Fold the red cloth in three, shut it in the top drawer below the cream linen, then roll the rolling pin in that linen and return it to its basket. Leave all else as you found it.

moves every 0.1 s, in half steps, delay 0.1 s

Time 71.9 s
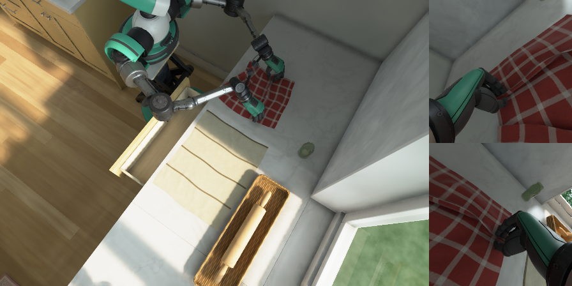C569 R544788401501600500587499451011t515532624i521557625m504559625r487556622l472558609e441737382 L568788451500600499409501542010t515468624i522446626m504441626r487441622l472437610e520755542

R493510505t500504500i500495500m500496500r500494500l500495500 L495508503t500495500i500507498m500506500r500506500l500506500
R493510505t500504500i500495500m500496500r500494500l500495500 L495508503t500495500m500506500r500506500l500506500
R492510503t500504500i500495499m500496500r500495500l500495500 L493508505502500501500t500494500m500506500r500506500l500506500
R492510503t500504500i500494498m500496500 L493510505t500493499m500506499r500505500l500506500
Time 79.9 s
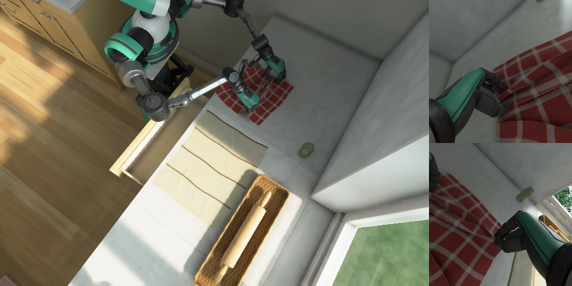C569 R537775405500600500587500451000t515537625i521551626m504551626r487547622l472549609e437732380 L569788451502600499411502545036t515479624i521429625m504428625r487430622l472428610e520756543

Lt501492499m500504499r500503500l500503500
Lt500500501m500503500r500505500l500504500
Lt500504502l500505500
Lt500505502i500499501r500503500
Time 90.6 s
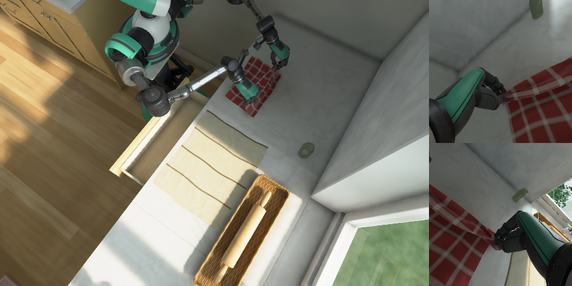C569 R534767412501600500584500445000t515537625i521551626m504551626r487547622l472549609e438724381 L569769456500600500416500554000t516459623i521445625m504446625r487451622l473449610e522741549

R454528531 L452526530
R455532530 L454528529
R457536528 L455530530
R457538528 L457532528
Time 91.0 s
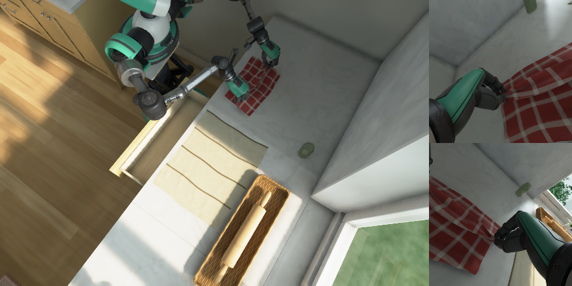C569 R526772417501600500584499445000t515537625i521551626m504551626r487547622l472549609e434726378 L561774461501600500416500554000t516459623i521445625m504446625r487451622l473449610e520743558

R459536525 L458532527
R462534525 L463528524
R469528521 L470524519
R478520516 L477518514
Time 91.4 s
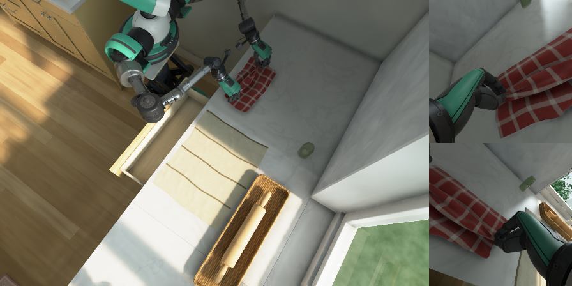C569 R516780423501600500584500445000t515537625i521551626m504551626r487547622l472549609e432728377 L551781467501600500416501554000t516459623i521445625m504446625r487451622l473449610e517745565

R489510506 L488510508
hold
hold
hold
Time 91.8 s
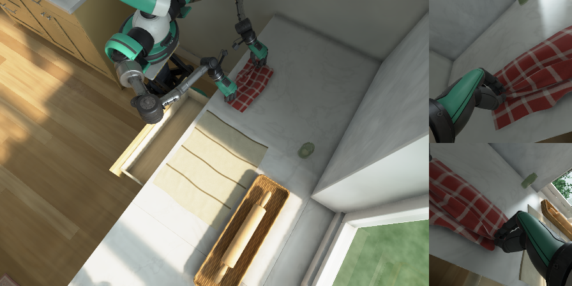C569 R513783425500600500584500445000t515537625i521551626m504551626r487547622l472549609e432730376 L548784469500600500416500554000t516459623i521445625m504446625r487451622l473449610e516746567

R496500505t501517494i499492497m500497498r500503500l499502501 L495498503t501490496i499507497m500502498r500498500l499498500
R492500506t500501498i500507500m499510500r499511501l497511502 L492500506t500505500i500495500m500491500r500492500l497488501
R491498508t500483500i500521501m499522501r498527501l498523501 L491500508t499521501i500481500m500484500r499474500l498479501
R489498506t500476500i500527499m500525500r499528500l501525500 L489500506t499527501i500480500m500481500r500472500l500477500
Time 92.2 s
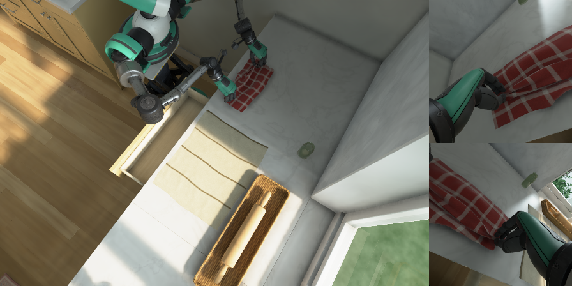C569 R513783426500600500584500445002t515538624i521554626m504556625r487554622l470556611e432730376 L548784470500600500416500554004t516460623i521442625m504441625r487445622l471442610e516746568

R488498508t500478500m500516499r501519499l502517499 L488498508t499521501i500482500m500484500l501484499
R485498508t500489500m500509499r502509499l501510499 L485498508m500490500l501489499e497488513
R486494509t500497500i500503500l501506499 L486494509l501494499e496490510
R488490508m500502500 L488490508
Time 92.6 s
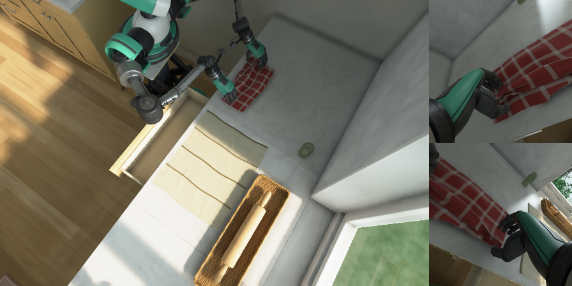C569 R510783427500600500584500445050t515514624i521579625m504578625r487579622l471579610e431729376 L545784471500600500416500554049t515485624i521421625m504422625r487420622l471420610e515745570

R493478505l501502499 L492480506
R500466500 L500468500
R524456484500500503500 L520458486
R546460469 L538458475500500503500
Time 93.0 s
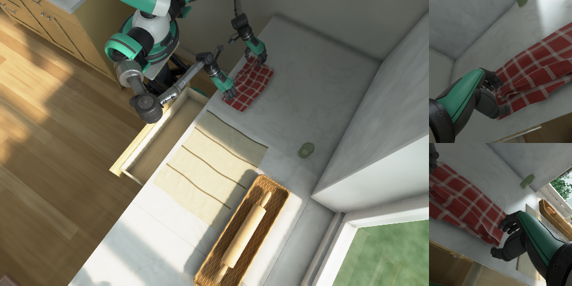C569 R509778428500600500584500445050t515514624i521579625m504579625r488580622l472582609e431728376 L544779472500600500416500554050t514486624i521420625m504421625r487420622l472418609e515744571

R564472457502500504500 L554470465502500504500
R569488454 L561486460502500504500
R562498459503500503500 L554496462503500503500
R551500465 L546498469
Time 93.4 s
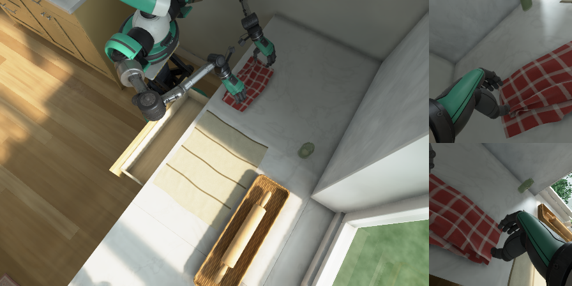C569 R522773420497600501584503445050t515514624i521579625m504579625r488580622l472582609e434726378 L555774465497600501416497554050t514486624i521420625m504421625r487420622l472418609e519743562

R538498475 L533498478500500500500e508496473
R526498483e509494505 L524498484500500500500e506492481
R512498492500500500500 L514498493
hold
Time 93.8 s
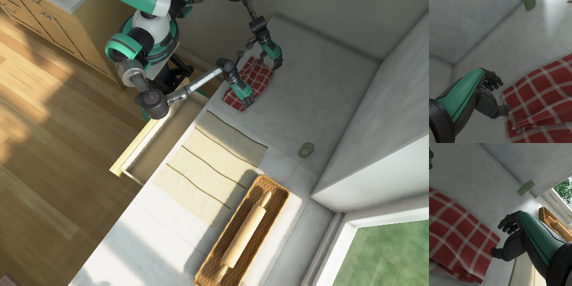C569 R529773415497600502584504445050t515514624i521579625m504579625r488580622l472582609e437726380 L561774461496600502416496554050t514486624i521420625m504421625r487420622l472418609e521742555

R500500500
hold
hold
R507512495500506500500t500505500i500495500m500495500r500495500l500495500 L509512492498502499500t501495500i500505500m500505500r500505500l500505500
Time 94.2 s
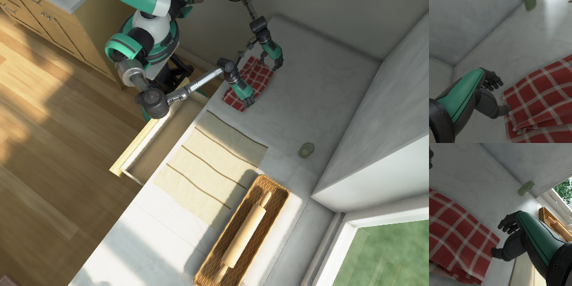C569 R529773415496600502584504445050t515514624i521579625m504579625r488580622l472582609e437725380 L561774461497600502416496554050t514486624i521420625m504421625r487420622l472418609e521742555

R514524493498510499500i500497500m500499500 L517524486497502497500t501494500i500503500m500501500
R517540493498512499500t500502500m500499500r500498500l500498500 L522540484498504496500t500497500m500501500r500502500l500502500
R514548493500510500500t500503500i500498500m500499500r500499500l500499500 L518548489t500498500i500501500m500501500r500501500l500501500
R507550495t501509498i500494499m500496499 L511550494t500493499i499505500m500503500
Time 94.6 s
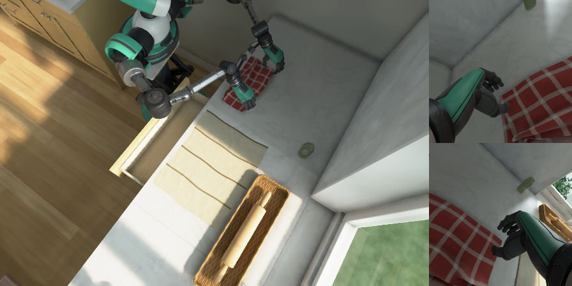C569 R532779413497600502580504440044t515518625i521576626m504577625r488576622l472578609e439727381 L565779458498600502417498556043t515481624i521424625m504423625r487424622l472422609e521744553

R501542498t500501500i500499500m500499500 L503542497498500499500t500499500i500501500m500500501
R500530500m500499500 L498532499t500493499i500504499m500502500
R499524502 L499524502t500503501i500499500m500501500
L500514500
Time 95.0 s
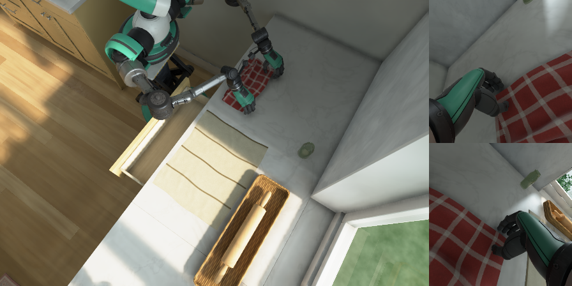C569 R532787413497600502579504439039t515520624i521574625m504575625r488575622l472577609e441731382 L566787457499600501417499556035t515476624i521427625m504425625r487425622l472423609e521747553

hold
R500506500500500500500t500499500 Lt500505500
Lt500505500
Lt500506500
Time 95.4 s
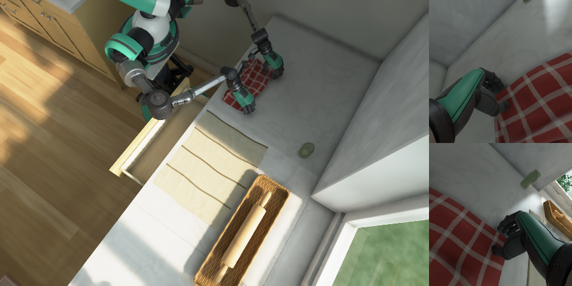C569 R533787413498600502579503439040t515520624i521574625m504575625r488575622l472577609e441731382 L566788457499600501417499556037t515478624i521426625m504426625r487425622l472423609e521748553

R497506500t500505500i500495500m500496500r500494500l500494500 L499506502t500498501i500505500m500505500r500506500l500505500
R496508502 L497508503
R495508503t500505500m500496500r500494500l501494500 L496508505i500505500m500505500r500506500l500505500
R493508505t500505500i500494500m500496500r500494500l501494500 L495510506t501496500i500505500m500505500r500506500l500505500
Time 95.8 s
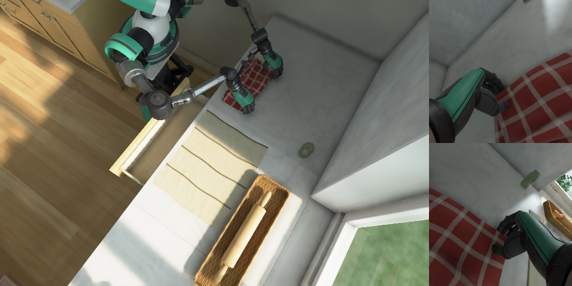C569 R532787413498600502579503439034t515523625i521572625m504571625r488570622l472572609e440731382 L565788458499600501417499556032t515477624i521430625m504430625r487430622l472427609e521748553

R495508503t500504500i500495500m500496500r500494500l500495500 L496510505t500496500i500505500m500505500r500506500l500505500
R495508503t500504500i500494500m500496500r500494500l500495500 L496510505t500496500i500505500m500505500r500506500l501505500
R495510503t500505500i500493500m500496501r500494499l500495500 L496510505t500497500i500505500m500505500r500506499l501505500
R493510505t500505500i500493500m500496501r500494499l500495500 L496510505t500497500i500505500m500505500r500506499l500505500
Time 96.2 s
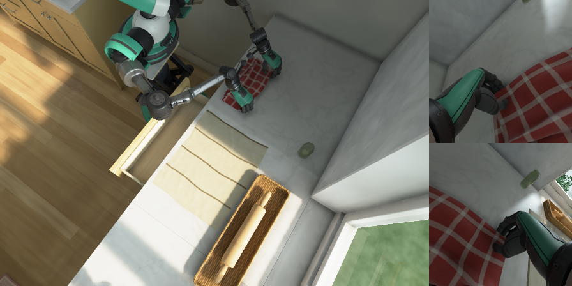C569 R531787414498600502579503439025t515527624i521567626m504566625r488562622l472565609e440731381 L564788458499600501417499556020t514472624i521436626m504436625r487437622l472433609e520748554

R493510505t500505500i500493499m500495500r500494500l500495500 L496510505t501497501i500506500m500505500r500506500l500505500
R493510505t500505500i500491499m500494499l500495500 L496510505i500506500m500505500l500505500
R493510505t500505500i500492499m500494499r500495500l500495500 L498510506t501497501i500506500m500505500r500505500l500505500
R495510503t500505500i500494500m500495500r500495500l500495500 L498510506t500496500i500506500m500506500r500506500l500505500
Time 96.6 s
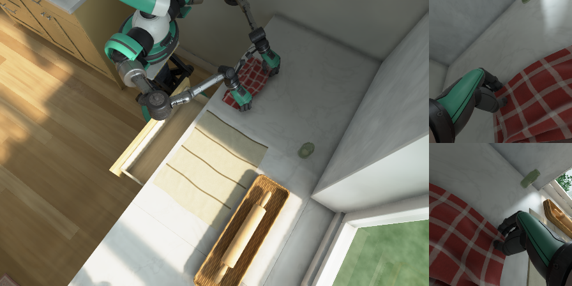C569 R530787415498600502579503439014t515532625i521561626m504561625r488556622l472560609e440731381 L563788459499600501417499556010t515467624i521442626m504442626r487443622l472439609e520748555

R496510502t500505500i500494500m500495500r500495500l500495500 L496510505t500495500i500507499m500506499r500506500l500505500
R496510502t500505500i500494500m500495500r500495500l500495500 L496512505t500495500i500508499m500507499r500506500l500505500
R495510503t500505500i500492499m500495500r500495500l500495500 L495512506i500508498m500507499l500505500
R495510503t500506500i500492498m500495500l501496500 L495512506t500499499i500502499m500507499l500505500
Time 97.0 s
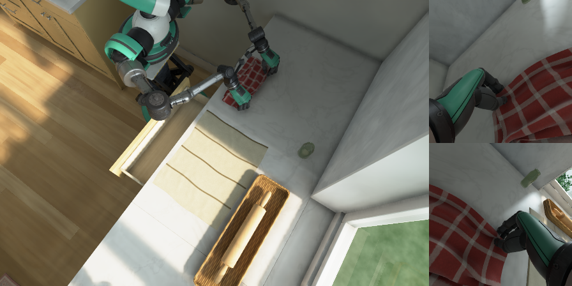C569 R529787416498600502579503439002t515538625i521555627m504555626r487549622l472552609e439731381 L562788460500600500417500556003t515465625i521447626m504447626r487451622l472446609e520748556

R495510503t500501500m500494500 Lt501491497i499505498m500503498
Rt500503499i499495499m500497499 Lt502484495i499508497m500504497r500501500
Rt501511497i498492498m501497498 L499512504t503477493i499509496m501505497
Rt501518494i498489496m501496497 Lt503477492i499509496
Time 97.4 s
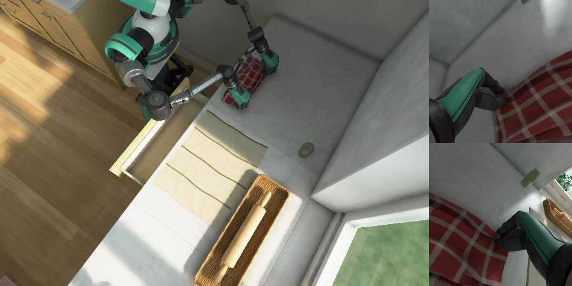C569 R529787416498600502579503439000t515537625i522553626m503552626r488547622l473549609e439731381 L562788460500600500417499556000t514465625i521451625m503449626r487453622l472450609e520748556

R497502500t502522492i498486495m501494497 L499504504
R496486502 L499488504
R495468503 L496470507
R492450506 L493452508e502476507
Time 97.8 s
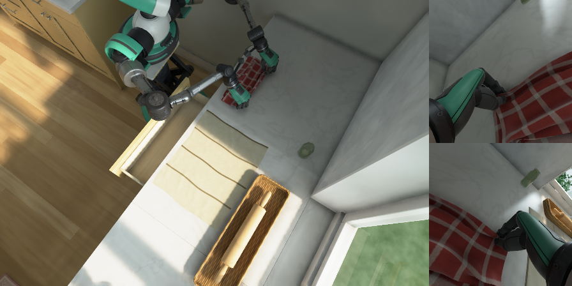C569 R528786416497600502579504439000t515539625i520552626m504553626r488547622l473549609e439731381 L561786460499600501417499556000t514464625i521451625m504450626r487453622l472451609e520748557

R489450506i500487495 L491448508
R490458505 L492458506
R495476503 L495476503
R497490500 L499490502
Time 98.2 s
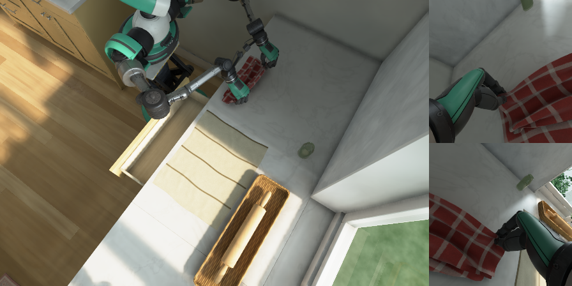C569 R526777418497600502579503439000t515539625i521552626m504552626r488547622l473549609e438727380 L560777462499600501417499556000t514464625i521451625m504450626r487453622l472451609e520744558

hold
hold
hold
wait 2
R499482502500498500500 L497482503
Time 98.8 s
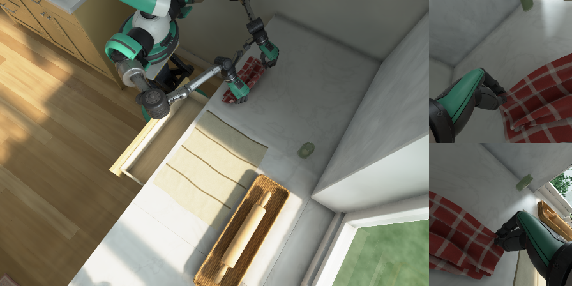C569 R526776418497600502579504439000t515539625i521552626m504552626r488547622l473549609e438726380 L560777462499600501417499556000t514464625i521451625m504450626r487453622l472451609e520743558

R496462502498498499500 L492460506
R492434503498496499500 L486434509498498499500
R488422505498494499500 L484422512
R489412506500494497500 L483414514
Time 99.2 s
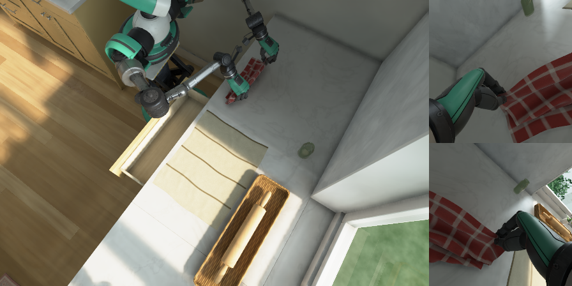C569 R526770418498600502580503440000t515539625i521552626m504552626r488547622l473549609e437724380 L558770463499600501417499556000t514464625i521451625m504450626r487453622l472451609e520741558

R490414505500494497500 L481414513500498500500
R492422503498494499500 L484422510e501466498
R490434502498494499500 L488432508
R493450502498496499500 L491450508
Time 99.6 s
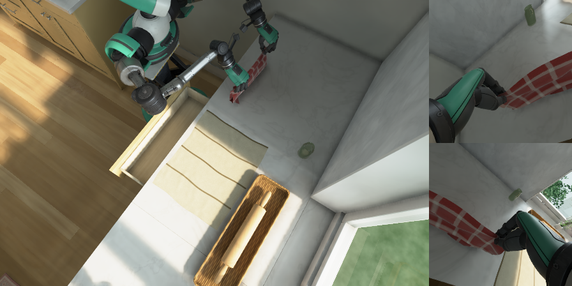C569 R523751419499600501583501444000t515539625i521552626m504552626r488547622l473549609e435717380 L554752465500600500416500555000t514464625i521451625m504450626r487453622l472451609e521735558

R496466502 L492464506
R499482502 L496482505
R499494502
hold
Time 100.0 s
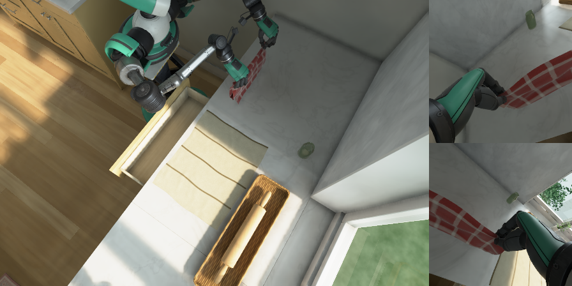C569 R523745419500600500584500445000t515539625i521552626m504552626r488547622l473549609e435714381 L553745466500600500416500555000t514464625i521451625m504450625r487453622l472451609e521732557

hold
hold
hold
hold
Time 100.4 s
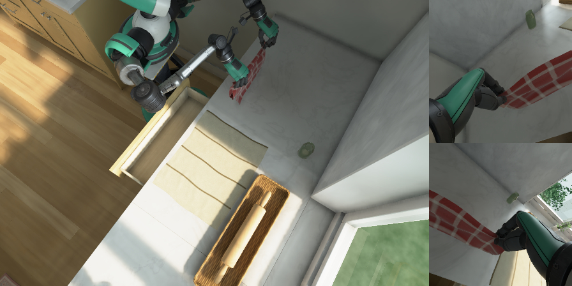C569 R523745419500600500584500445000t515539625i521552626m504552626r488547622l473549609e435714381 L553745466500600500416500555000t514464625i521451625m504450625r487453622l472451609e521732557

hold
R498500499
hold
hold
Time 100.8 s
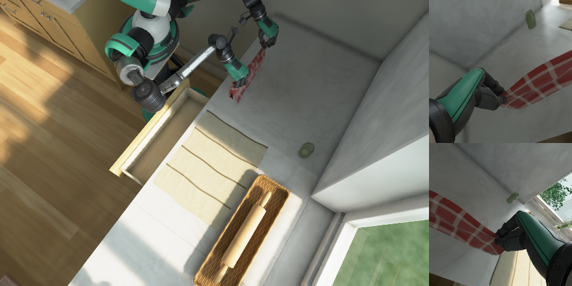C569 R523745419500600500584500445000t515539625i521552626m504552626r488547622l473549609e435714381 L553745466500600500416500555000t514464625i521451625m504450625r487453622l472451609e521732557

hold
hold
hold
hold
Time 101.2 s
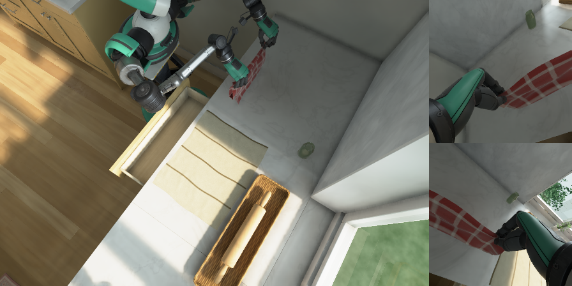C569 R523745419500600500584500445000t515539625i521552626m504552626r488547622l473549609e435714381 L553745466500600500416500555000t514464625i521451625m504450625r487453622l472451609e521732557

hold
hold
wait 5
B499499500
B495495499
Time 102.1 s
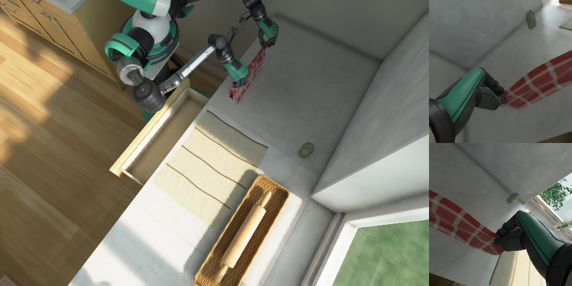C569 R523745419500600500584500445000t515539625i521552626m504552626r488547622l473549609e435714381 L553745466500600500416500555000t514464625i521451625m504450625r487453622l472451609e521732557

L500498500 B489489498
B483483497
B478478496
B474474495
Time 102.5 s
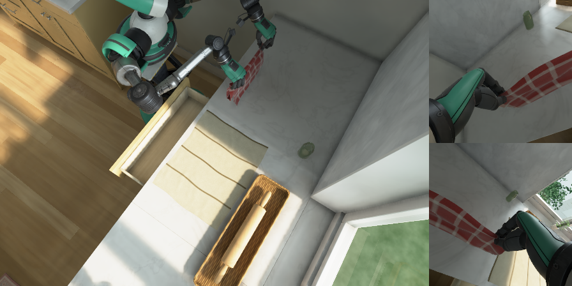C569 R520745418499600500583500445000t515539625i521552626m504552626r488547622l473549609e429714379 L550746465499600500416499555000t514464625i521451625m504450625r487453622l472451609e516732555

B469469495
B465465494
B462462494
B460460493
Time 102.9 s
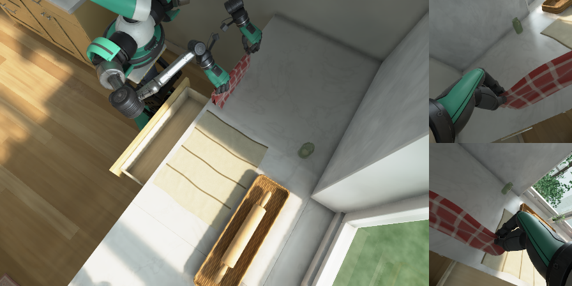C569 R500745411500600500583500444000t515539625i521552626m504552626r488547622l473549609e411714374 L532746458499600500417499556000t514464625i521451625m504450625r487453622l472451609e500732549

B458458493
B456456492
B456456492
B456457493
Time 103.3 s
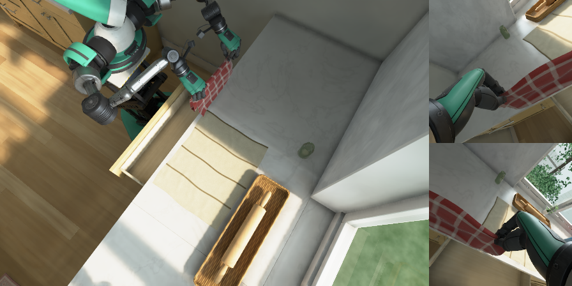C569 R476745403500600500581500442000t515539625i521552626m504552626r488547622l473549609e386714368 L508745448500600500419500558000t514464625i521451625m504450625r487453622l472451609e479732541

B458458493
B460460493
B462462493
B465466494
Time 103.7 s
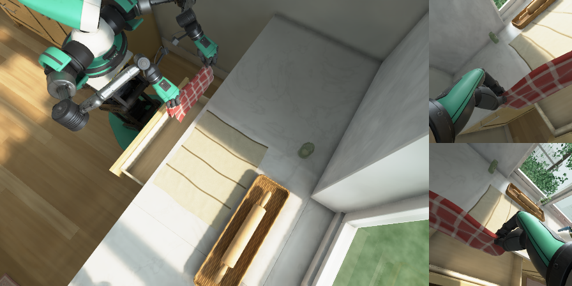C569 R450745395500600500580500440000t515539625i521552626m504552626r488547622l473549609e360714362 L483745440500600500420500560000t514464625i521451625m504450625r487453622l472451609e457732533

B470469495
B475475496
B479479496
B484485497
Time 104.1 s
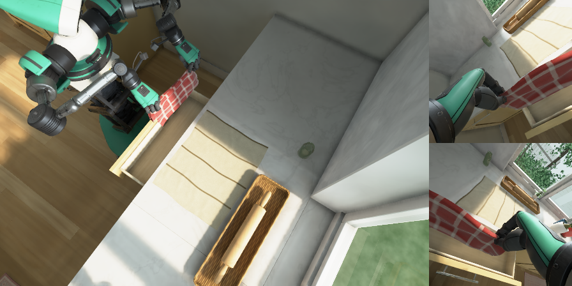C569 R431745389500600500579500439000t515539625i521552626m504552626r488547622l473549609e341714357 L465745434500600500421500561000t514464625i521451625m504450625r487453622l472451609e440732527

B490490498
hold
hold
hold
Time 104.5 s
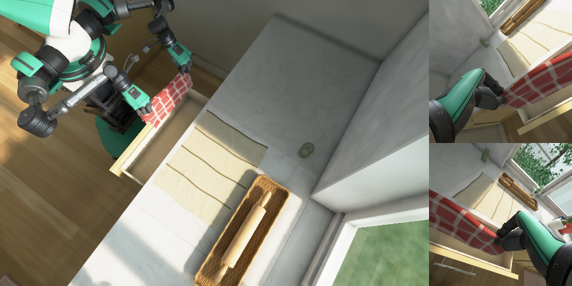C569 R424745387500600500579500439000t515539625i521552626m504552626r488547622l473549609e334714356 L459745431500600500421500561000t514464625i521451625m504450625r487453622l472451609e434732525

hold
hold
hold
hold
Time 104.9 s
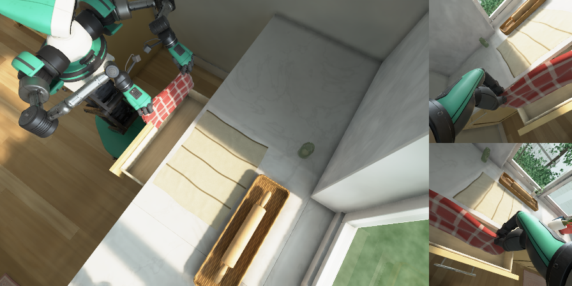C569 R425745387500600500579500439000t515539625i521552626m504552626r488547622l473549609e334714356 L460745432500600500421500561000t514464625i521451625m504450625r487453622l472451609e434732525

hold
hold
hold
hold
